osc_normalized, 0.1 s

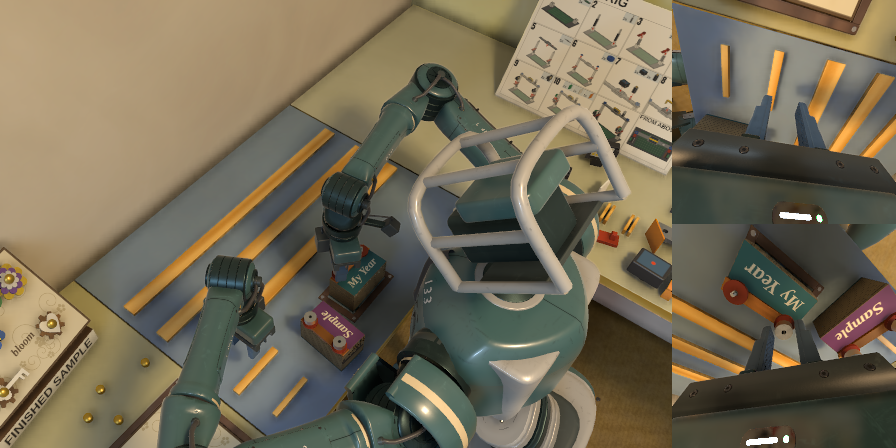R 319 16 91, 2 1 -100, -75 66 -1, 28. L 352 240 85, 0 0 -100, 100 0 0, 32. Base. Camera -52 549 1055, 36 -50 -79, -79 -61 3

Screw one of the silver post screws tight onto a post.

[0.004, 0.005, 0.001, 0.000, 0.000, 0.068, 0.48, 0.000, 0.000, 0.000, 0.000, 0.000, 0.000, 0.42, 0.000, 0.000, 0.000]
